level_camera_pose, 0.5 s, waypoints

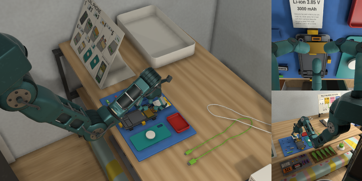R 12 988 889, 0 100 0, 0 0 -100, 29, tips 0 -23 136, 20 12 137, -19 11 136. Base. Camera 1041, -4 70 71, 100 5 0
R503747472500600500500500400029t500500500i500500500m500500500 B500500500

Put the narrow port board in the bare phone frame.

R503747473500600500507500400024t500505500i496497500m504498501
